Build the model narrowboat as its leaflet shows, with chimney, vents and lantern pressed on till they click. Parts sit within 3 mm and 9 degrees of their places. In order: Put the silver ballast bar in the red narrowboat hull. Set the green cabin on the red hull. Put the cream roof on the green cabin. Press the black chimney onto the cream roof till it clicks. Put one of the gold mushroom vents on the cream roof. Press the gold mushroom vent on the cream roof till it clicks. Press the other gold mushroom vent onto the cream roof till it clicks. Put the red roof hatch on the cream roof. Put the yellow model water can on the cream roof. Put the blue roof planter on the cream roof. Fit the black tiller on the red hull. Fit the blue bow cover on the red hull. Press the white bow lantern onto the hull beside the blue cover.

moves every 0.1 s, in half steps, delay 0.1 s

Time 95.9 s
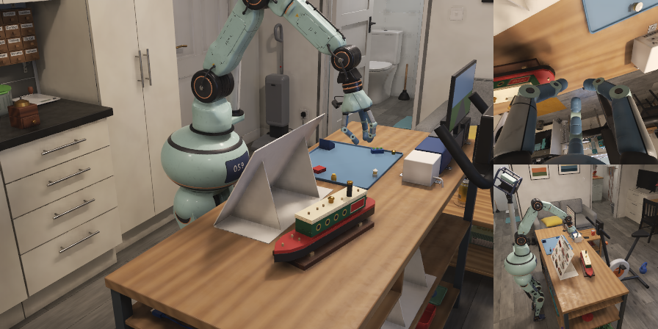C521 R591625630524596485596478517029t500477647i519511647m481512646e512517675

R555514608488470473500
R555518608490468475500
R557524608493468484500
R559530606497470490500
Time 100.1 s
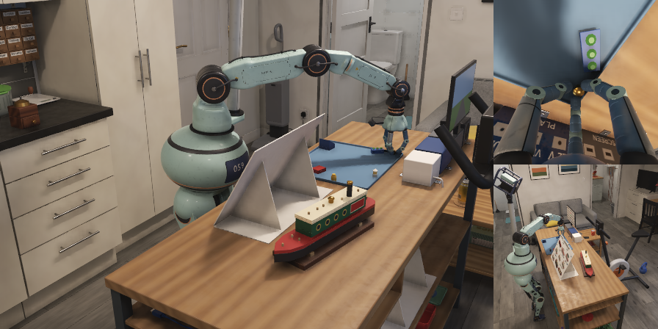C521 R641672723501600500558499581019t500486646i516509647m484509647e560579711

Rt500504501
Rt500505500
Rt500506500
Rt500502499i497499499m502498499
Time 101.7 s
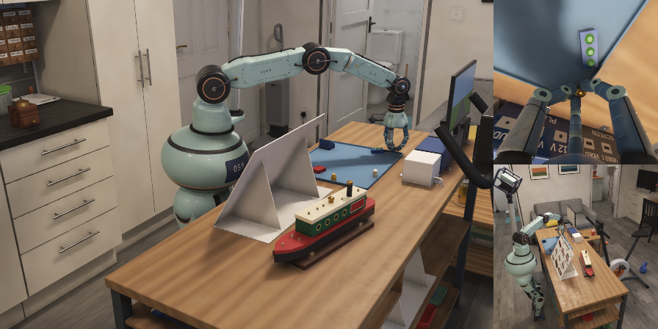C521 R641668723502600500558499581012t500494645i515508646m485509646e559577711

R500494500
Rt500503499m508497497
hold
hold
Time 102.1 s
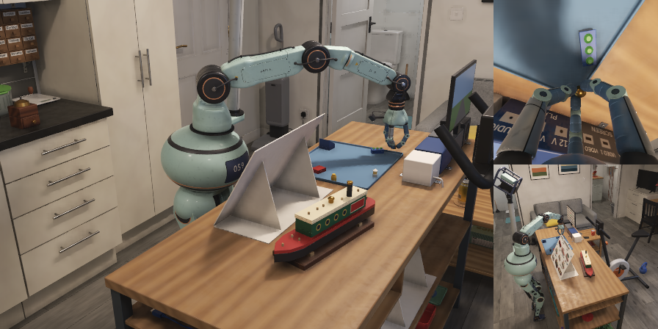C521 R641667723502600500558499581012t500493646i515508646m485509646e559575711

R498496496500500498500
R496492494500500494500
R491486487503500490500
R487480479505500486500
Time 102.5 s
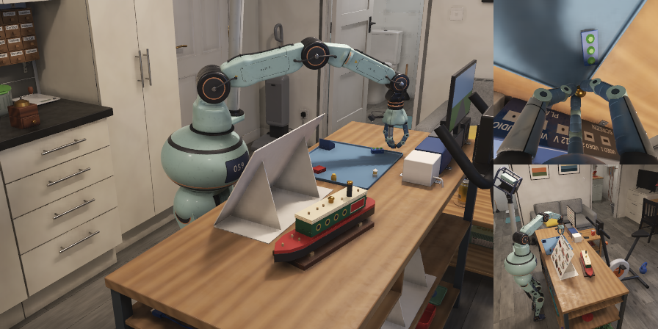C521 R641665722505600500558497581012t500493646i516508646m485508646e558572710

R482472469505500480500
R474468462506500476500
R469462454506502472500
R463458446504504468500
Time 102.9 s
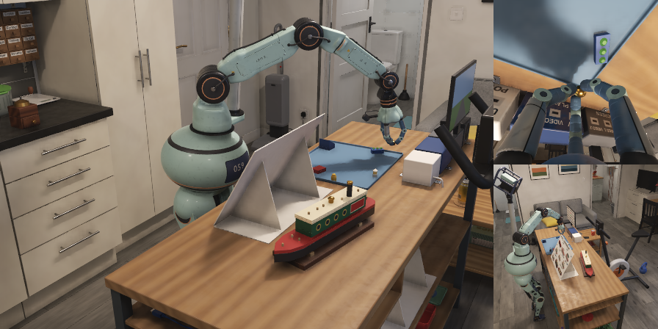C521 R636658714523597505557482580012t500493646i516508646m485508646e549549703

R456456433500506468500
R449456423496508468500
R444456412496512476500
R440456404497516486500
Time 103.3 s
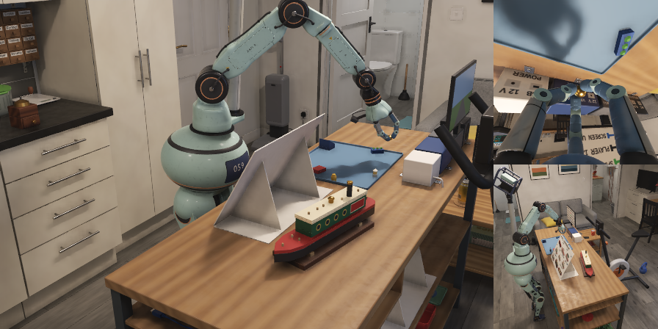C521 R626648697545589502556470577012t500493646i516508646m485509646e536531695

R438458398496516496500
R439462396496518502500
R439466396498518506500
R437468396497518510500
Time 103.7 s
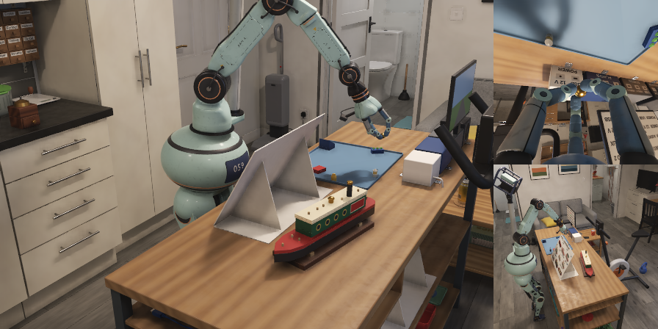C521 R614640678547588495564470571012t500493646i516508646m485509646e526523689

R439470394499518518500
R443472396504518528500
R443474396510518539500
R445478396513516545500
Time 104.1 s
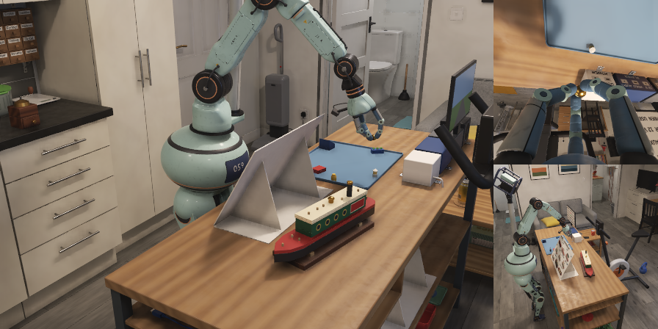C521 R600634655532594491576480561012t500493646i516508646m485509646e518518682

R446484398515514543500
R444486398516516537500
R441490396511516521500
R437492394505516508500
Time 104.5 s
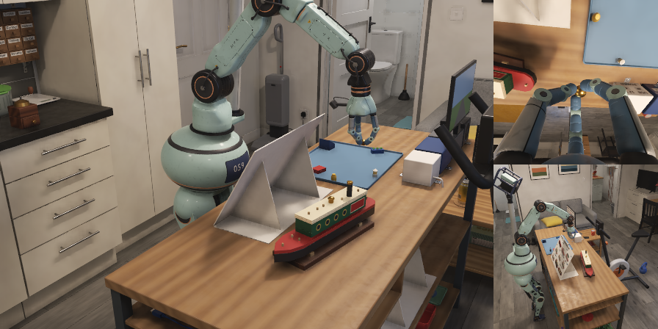C521 R588630633505600500586496551012t500493646i516508646m485509646e519523672

R433496391502518502500
R435500392500518502500
R437504392500516502500
R437506392500516500500
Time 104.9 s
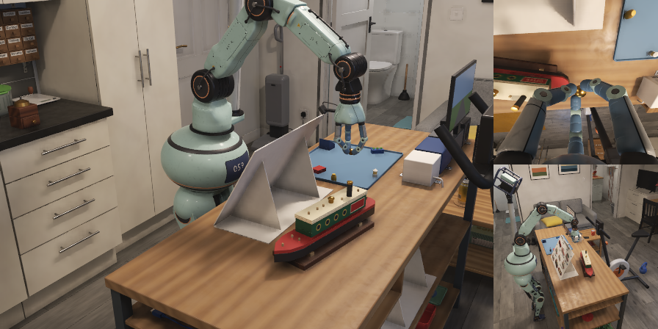C521 R573630609503600502592496539012t500493646i516508646m485509646e515525661

R435508394500516500500
R435508392498516500500
R437510394498516500500
R435512392500516500500
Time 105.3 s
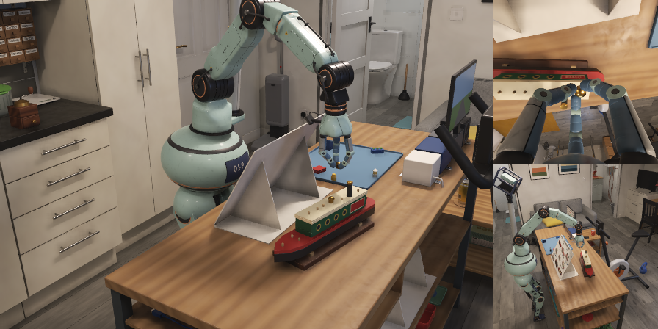C521 R557632582504600502597496526012t500493646i516508646m485509646e510532646

R437514394500514500500
R435516392500512500500
R438518398498508502500
R444520408498506502500
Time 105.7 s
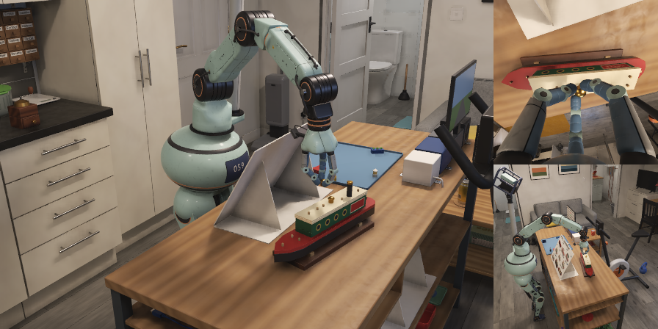C521 R545634562504600503598495518012t500493646i516508646m485509646e506541635

R453520423t500502499i493496497m508496496
R464522440
R480520465
R491518485
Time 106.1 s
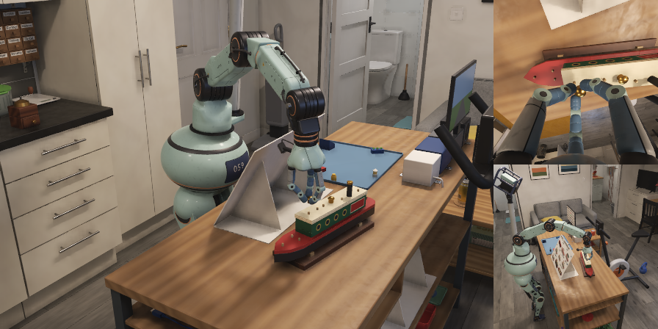C521 R536640546504600503599496516012t500493646i516507646m485508646e502556623

R498510498
R500504500
hold
hold
hold
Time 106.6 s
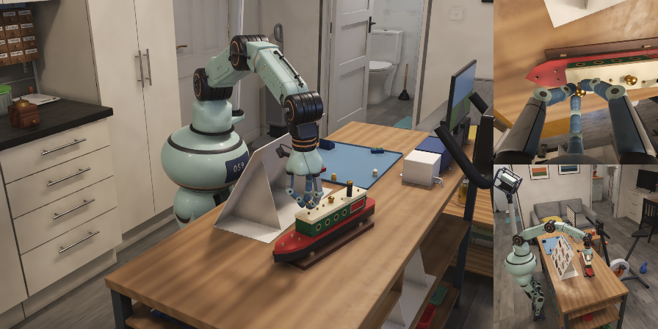C521 R535641545504600502599496516012t500493646i516507646m485508646e502556622

Rt500503499i492498497m507496497
hold
R502500500500500498500
hold
hold
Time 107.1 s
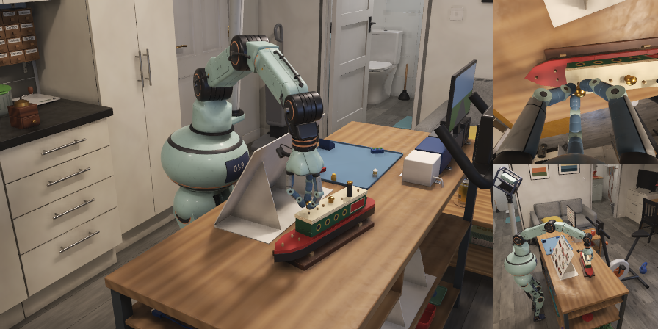C521 R536641545504600502599496516012t500492647i515507646m485507646e502556622

R500506500500500502500
R500512500498500502500
R500514500
R500510500
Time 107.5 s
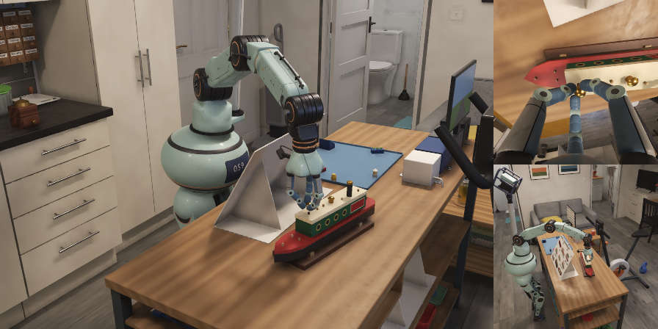C521 R535642545504600502599496516012t500492647i515507646m485507646e502556622

R500510500
R500510500
R500508500
R500506500
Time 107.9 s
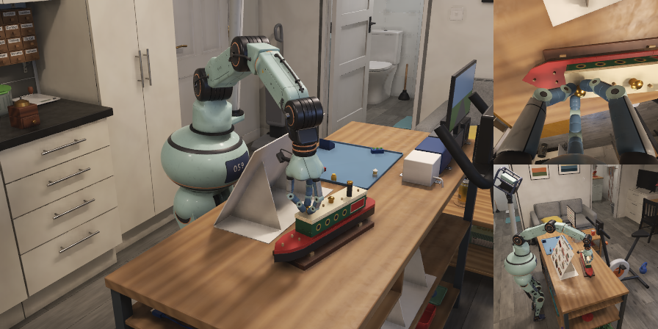C521 R535645545504600501599496516012t500492647i515507646m485507646e502557622

R500504500
hold
hold
Rt500502499i497498498m504499498
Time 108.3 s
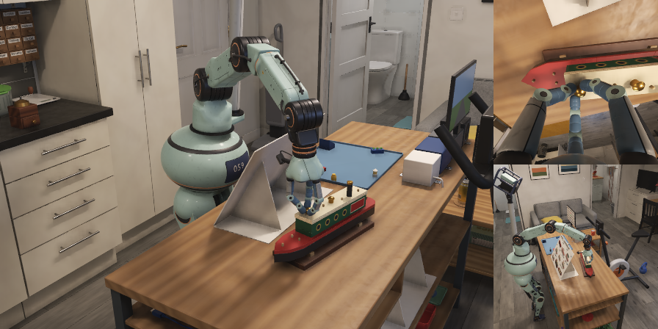C521 R535645545504600501599496516012t500493647i515507646m485507646e502557622

Rt500499500i500499500m501500500
Rt500498500i502501500m498501500
Rt500496500i503502500m496502500
Rt500487500i506505500m493504500
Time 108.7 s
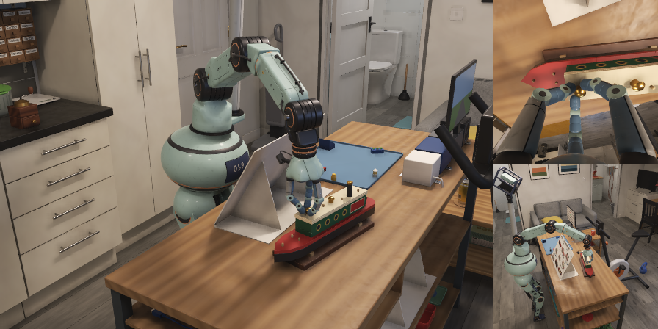C521 R535645545504600501599496516016t500490647i518508646m483509646e502557622

Rm495504500
Rt500492500i501502500m499501500
Ri497500500m503499500
hold
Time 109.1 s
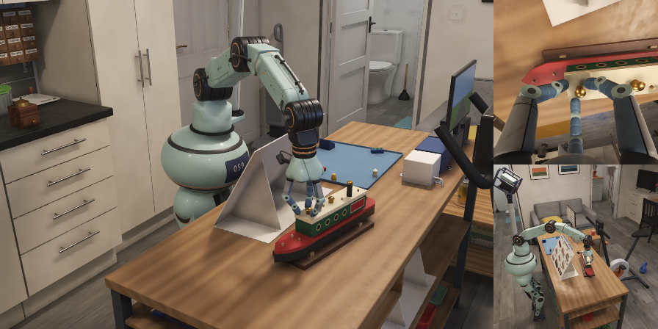C521 R535646545504600501599496516030t500479647i521511646m479511646e502557622

hold
Rm501500500
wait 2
R508486501t500505500i497498500m504498500
R516472503
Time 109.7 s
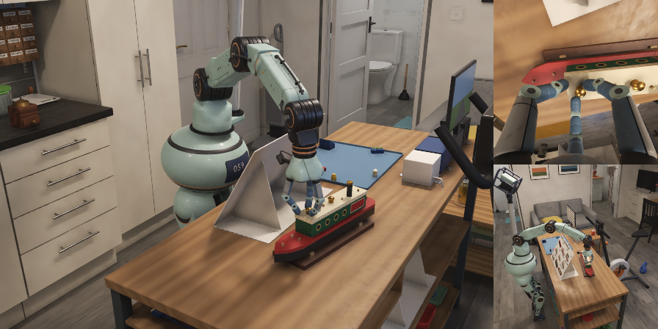C521 R536645545504600501599496516026t500479647i518511646m482510646e502557622

R512476503t500505500i496498500m504498500
R504490500t500505500i496498500m504498500
Rt500505500i496498500m504498500
R500502500t500505500i496498500m504498500
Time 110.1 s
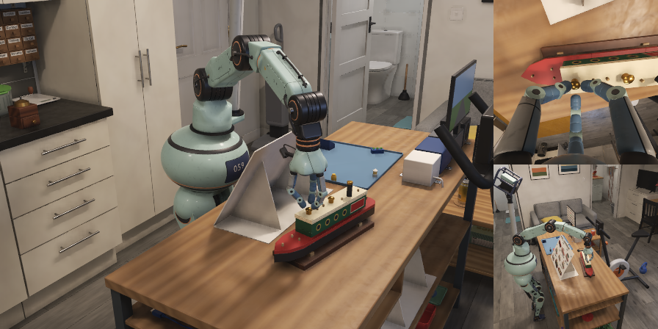C521 R538641546504600501599496516016t500485647i514509646m486508646e503556623

R500506500t500505500i496498500m504498500
R500512500t500505500i496497500m504497500
R500516500t500505500i496497500m504497500
R500518500t500504500i496497500m504497500
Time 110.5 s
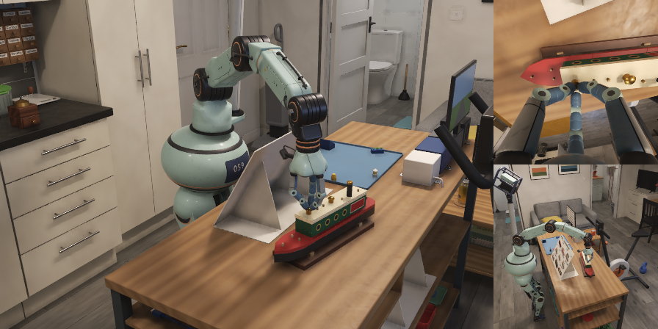C521 R538643546504600501599496516003t500492647i509506647m491505647e503557622

R502524500t500500499i499499499m501499499
R502528500t500505496i493496495m508495495
R502528500t500505497
hold
